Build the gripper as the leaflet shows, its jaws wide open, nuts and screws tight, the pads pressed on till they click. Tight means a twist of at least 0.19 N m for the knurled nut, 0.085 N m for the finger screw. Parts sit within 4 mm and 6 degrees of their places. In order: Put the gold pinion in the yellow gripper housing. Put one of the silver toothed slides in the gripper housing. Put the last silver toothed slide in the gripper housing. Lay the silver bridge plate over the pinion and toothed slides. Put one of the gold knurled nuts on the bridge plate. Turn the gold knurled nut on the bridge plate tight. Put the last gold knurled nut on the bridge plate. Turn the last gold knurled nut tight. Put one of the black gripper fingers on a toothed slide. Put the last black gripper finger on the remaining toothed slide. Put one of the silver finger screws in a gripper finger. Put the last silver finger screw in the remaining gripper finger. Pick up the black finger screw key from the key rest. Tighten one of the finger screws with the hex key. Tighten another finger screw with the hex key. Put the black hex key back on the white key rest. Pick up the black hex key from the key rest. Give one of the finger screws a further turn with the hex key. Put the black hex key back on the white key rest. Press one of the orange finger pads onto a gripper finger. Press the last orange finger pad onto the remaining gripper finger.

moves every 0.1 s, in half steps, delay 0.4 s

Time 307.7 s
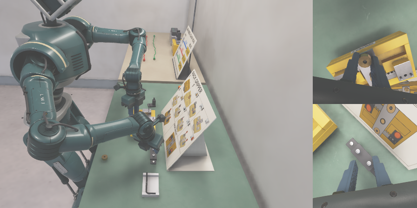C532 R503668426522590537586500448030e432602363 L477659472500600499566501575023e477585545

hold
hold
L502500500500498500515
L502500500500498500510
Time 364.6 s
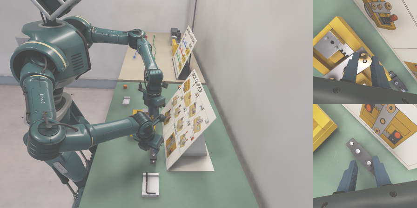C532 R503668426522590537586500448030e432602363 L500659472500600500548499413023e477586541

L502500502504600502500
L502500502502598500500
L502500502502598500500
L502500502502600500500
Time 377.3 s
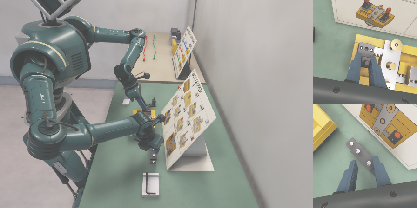C532 R503668426522590537586500448030e432601363 L490654488546589501503499400015e476590559

L500500500502500500512
hold
L500500500
L500488500
L500468500
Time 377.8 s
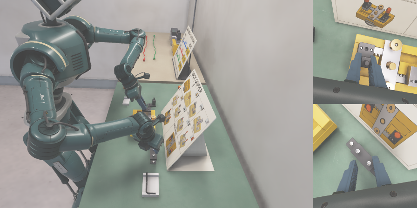C532 R503668426522590537586500448030e432601363 L490654488546589501503499400016e476590559

L496452502500502500500
L492444502500506502500
L488450514500516506511
L488462532502528508500
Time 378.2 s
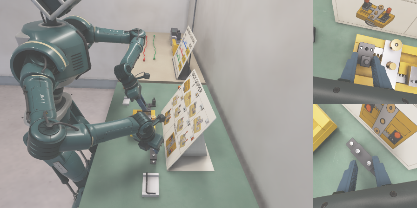C532 R503668426522590537586500448030e432601363 L490653488546589502503500400027e476589559

L492476548504534508500
L502486554502536508500
L510494556502536508500
L512498556502536506500
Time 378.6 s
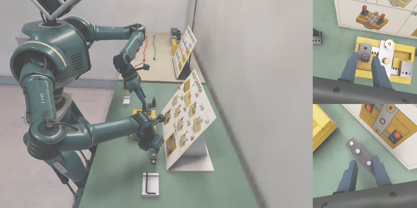C532 R503668425522590537586500448030e432601363 L488642489544590499497500400027e475583563

L514502554500538506500
L516506554500538506500
L518510556500536504500
L518512554498536502500e450502560
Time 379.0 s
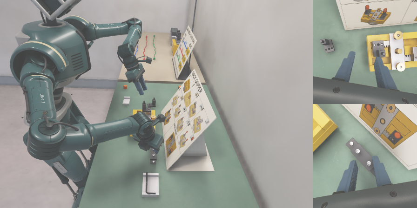C532 R503668426522590537586500448030e432601363 L489638502537592488467501406038e466580585

L518514552496538500500
L518516552496538500500
L518522552498538500500
L518526548496538498500
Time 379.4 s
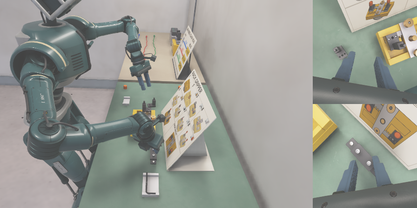C532 R503668426522590537586500448030e432601363 L492640514529593478442499419038e455581600

L518530546494538498500
L516534544494538496500
L514538538494536494500
L512544530494536494500
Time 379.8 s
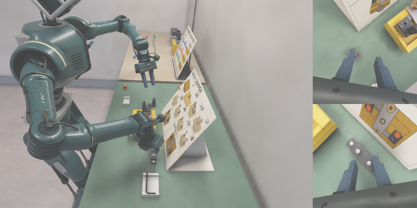C532 R503668426522590537586500448030e432601363 L496643524523592469423498436038e448583607

L510542522494532496500
L506536514494524496500
L502524508496514496500
hold
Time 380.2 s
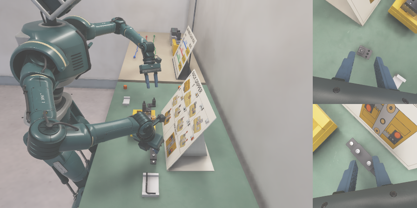C532 R503668426522590537586500448030e432601363 L499650534516590459408498460038e442587611

L500500500500502500500
hold
hold
L500510490
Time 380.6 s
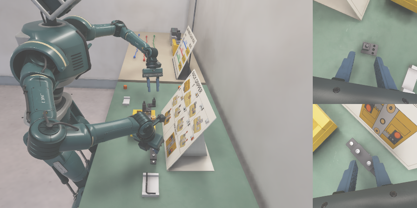C532 R503668426522590537586500448030e432601363 L501658537511587453403500477038e441591611

L500524482
L500534478
L502538478
L502540478
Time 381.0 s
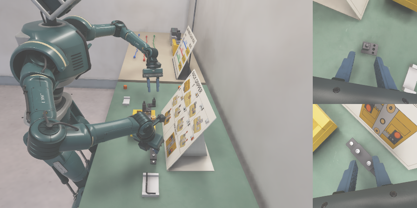C532 R503668426522590537586500448030e432601363 L501658537510587453402500478038e441591611

L504538478
L504534482e518510484
L504528484
L502516492
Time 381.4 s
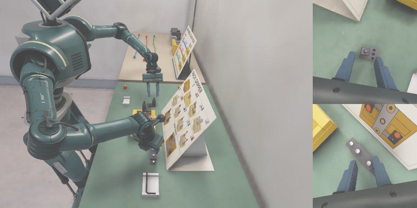C532 R503668426522590537586500448030e432601363 L501665533510587453402500478038e444594608

hold
L500500500
L500500500500500498462
hold
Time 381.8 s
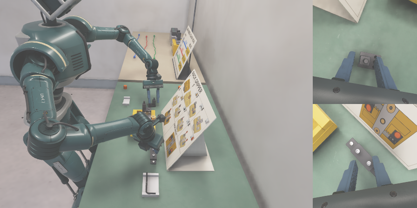C532 R503668426522590537586500448030e432601363 L502673528510587452402500478038e449598604

hold
hold
hold
hold
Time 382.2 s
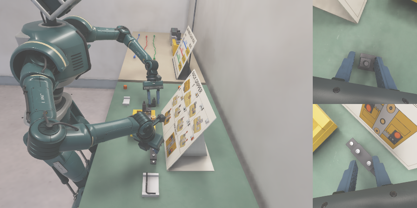C532 R503668426522590537586500448030e432601363 L502673528511587453402500478037e448598605

hold
hold
L500478498
L500450496500502500500
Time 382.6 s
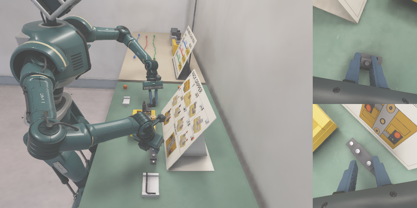C532 R503668426522590537586500448030e432601363 L502673528511587453402500478017e448598605

L500424488500504500500
L498408478500504500500
L494404462502506502500
L492408446500506502500e524460484
L491418430500506500500
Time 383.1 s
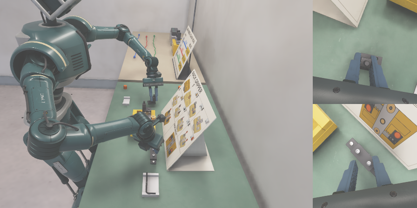C532 R503668426522590537586500448030e432601363 L502666528511587452402501479017e448596605

L487430420500506500500
L487442410500506500500
L485454404500506500500
L485466398498506498500
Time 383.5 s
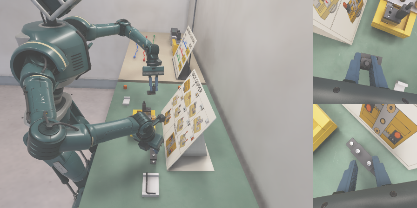C532 R503669426522590537586500448030e432601363 L500645518508587452401500483017e451588604

L485478394498506498500e549480424
L485490394500506498500
L485502394500506500500
L483518396498506500500
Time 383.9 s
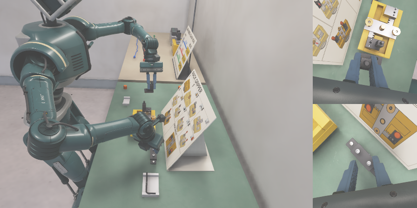C532 R503668426522590537586500448030e432601363 L497633498506588452401500488017e461582593

L485532400498506498500
L487552414500506498500
L489564432500506498500
L492562462498504500500
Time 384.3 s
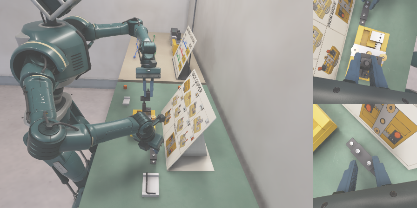C532 R503668426522590537586500448030e432601363 L493632474504588452400500493017e471579575

L498550488498502500500e502520482
L500528500e500510496
hold
hold
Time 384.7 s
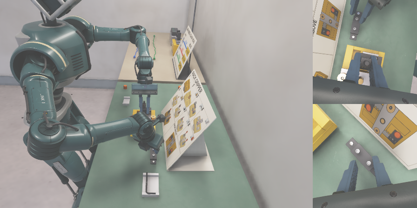C532 R503668425522590537586500448030e432601363 L490645456502588452400500497017e476587555

hold
L500506500500502500500
L498512498
L496512498
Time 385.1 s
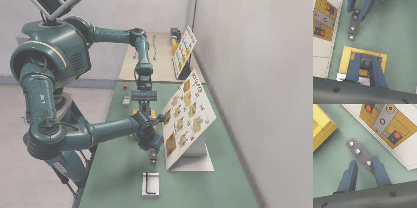C532 R503668426522590537586500448030e432601363 L490649456502587451400501498017e476588555

L496512500
L498514500
L500514500
hold
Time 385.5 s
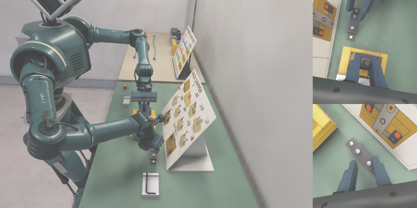C532 R503668426522590537586500448030e432601363 L490651455501587451400501499017e476589554

L500502500
hold
hold
R498500514 L502500500500500500514
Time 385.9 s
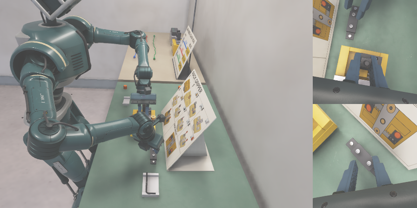C532 R503668426522590537586500448030e432601363 L490653455501587451400500499017e476590554

R498504526 L502500500500500500512
R502514530 L500500500
R504524528 L498496500
R506528522 L500480500
